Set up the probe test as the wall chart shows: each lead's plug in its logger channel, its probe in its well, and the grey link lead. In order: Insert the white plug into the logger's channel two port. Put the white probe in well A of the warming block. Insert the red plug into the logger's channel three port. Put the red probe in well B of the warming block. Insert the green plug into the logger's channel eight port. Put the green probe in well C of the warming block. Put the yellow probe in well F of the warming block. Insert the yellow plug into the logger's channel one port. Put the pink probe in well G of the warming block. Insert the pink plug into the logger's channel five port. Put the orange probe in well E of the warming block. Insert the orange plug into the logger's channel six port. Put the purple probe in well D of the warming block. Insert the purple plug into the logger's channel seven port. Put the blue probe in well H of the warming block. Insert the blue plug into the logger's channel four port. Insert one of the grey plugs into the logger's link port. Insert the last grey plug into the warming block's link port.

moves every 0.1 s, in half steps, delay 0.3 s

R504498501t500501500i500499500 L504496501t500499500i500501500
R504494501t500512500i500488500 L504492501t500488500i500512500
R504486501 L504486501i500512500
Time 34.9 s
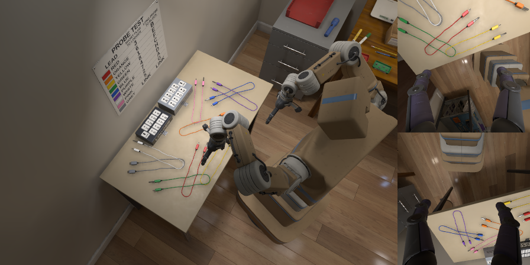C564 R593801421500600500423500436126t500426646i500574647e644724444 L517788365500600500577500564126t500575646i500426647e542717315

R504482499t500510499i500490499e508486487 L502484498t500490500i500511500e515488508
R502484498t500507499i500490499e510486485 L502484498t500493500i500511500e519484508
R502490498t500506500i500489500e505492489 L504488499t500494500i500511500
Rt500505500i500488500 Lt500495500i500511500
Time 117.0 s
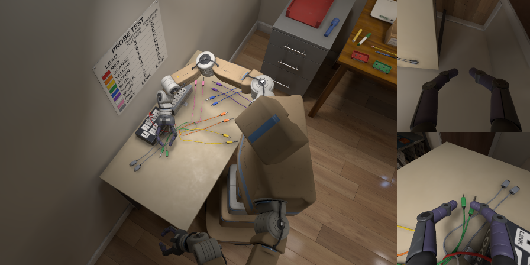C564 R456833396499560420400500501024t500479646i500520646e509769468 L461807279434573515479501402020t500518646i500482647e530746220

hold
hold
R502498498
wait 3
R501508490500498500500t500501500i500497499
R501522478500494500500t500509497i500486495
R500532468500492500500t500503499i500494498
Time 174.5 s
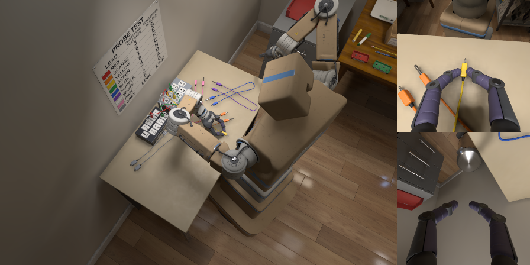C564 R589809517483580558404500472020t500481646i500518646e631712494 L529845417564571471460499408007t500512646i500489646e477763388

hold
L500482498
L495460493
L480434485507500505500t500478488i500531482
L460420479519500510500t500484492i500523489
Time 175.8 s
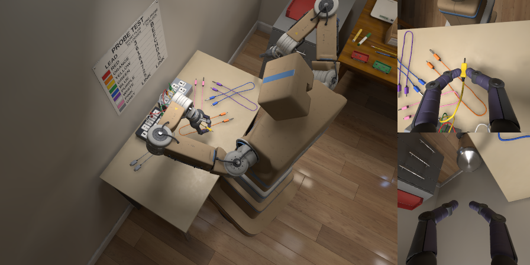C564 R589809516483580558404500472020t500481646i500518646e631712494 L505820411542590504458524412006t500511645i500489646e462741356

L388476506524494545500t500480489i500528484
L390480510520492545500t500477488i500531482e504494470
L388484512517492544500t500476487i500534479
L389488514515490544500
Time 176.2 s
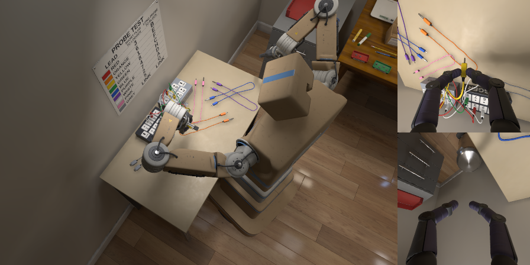C564 R589809516483580558404500472020t500481646i500518646e631712494 L481813411513595528452531418006t500512646i500489646e461737338

L389492518512488546500
L391498520510488548500
L389510520510486550500
L399522519508486547500e492524533
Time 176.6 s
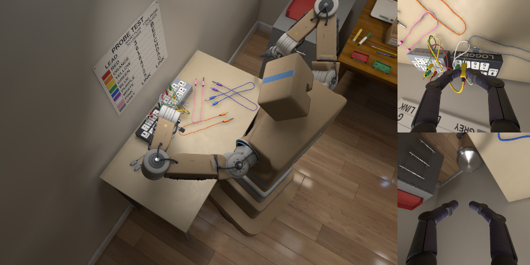C564 R589809516483580558404500472020t500481646i500518646e631712494 L456809414482589541447526419005t500511645i500489646e461737333

L428542513504488535500
L461558507501494520500
L486558502
L496548499
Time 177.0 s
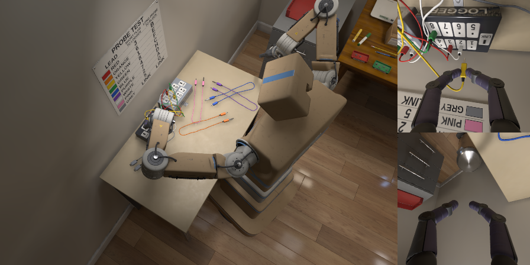C564 R589809516483580558404500472020t500481646i500518646e631712494 L433811418451575544448514416005t500511645i500489646e460741336

L504532501
L504520501t500481490i500527485
L502510500t500487494i500519491
Lt500489495i500516493
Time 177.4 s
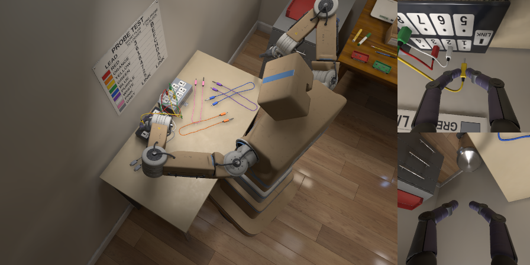C564 R589809516483580558404500472020t500481646i500518646e631712494 L427822419443571543449510415005t500511645i500489646e459748339

hold
hold
hold
hold
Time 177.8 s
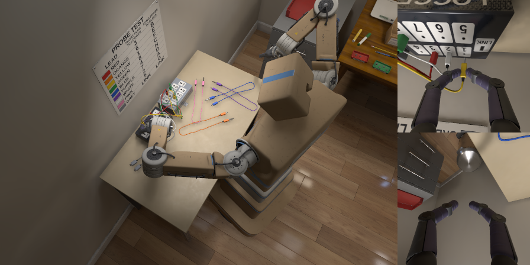C564 R589809516483580558404500472020t500481646i500518646e631712494 L427825420443570543449510415006t500511646i500488646e459749340

L504496501
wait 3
L502498498
hold
hold
L502500500502498500500
L502504500502498502500
L502508500
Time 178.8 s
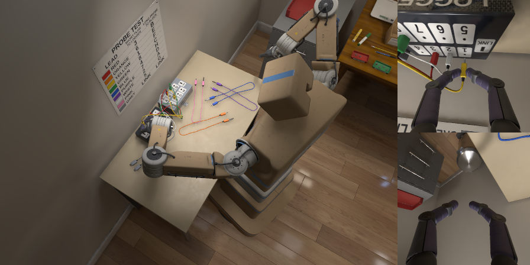C564 R589809516483580558404500472020t500481646i500518646e631712494 L427825420443570543449510415006t500512646i500488646e459749340

L502510500
L502512500
L502512498
L502506498
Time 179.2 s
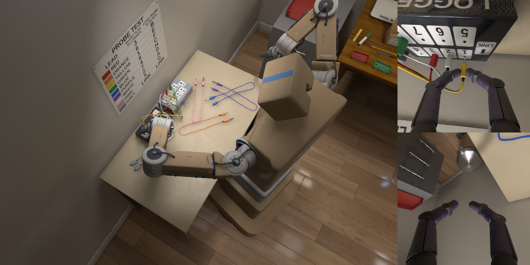C564 R589809516483580558404500472020t500481646i500518646e631712494 L427827420442570543449511414006t500512646i500488646e458750341

Lt500487495i500519492
Lt500485493i500522489
Lt500482492i500526487
L500502498t500479489i500530483
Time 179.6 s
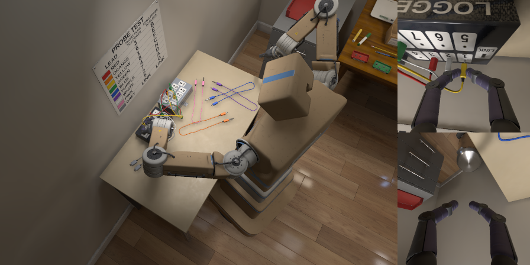C564 R589809516483580558404500472020t500481646i500518646e631712494 L427829420442569543449511414006t500511646i500488646e458752341

L500506498t500477487i500533480
L500512498t500476487i500535479
L500516498
L500516498
L500520498e497506510
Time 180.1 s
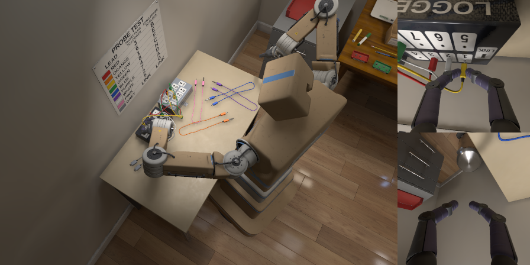C564 R589809516483580558404500472020t500481646i500518646e631712494 L427829420442569543449511414005t500511645i500489646e458752341

L500522498
L500518498
hold
hold
